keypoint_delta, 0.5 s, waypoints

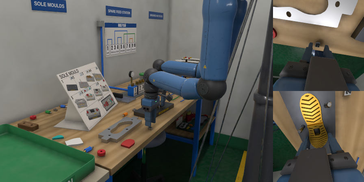R 130 434 1310, 0 100 1, -80 -1 59, 60. L 70 438 1026, 0 100 0, 51 0 86, 38. Base. Camera 477, 0 27 96, 100 -1 0

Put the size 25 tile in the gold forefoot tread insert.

R500506500489500508510501493 L500500500 B500500500
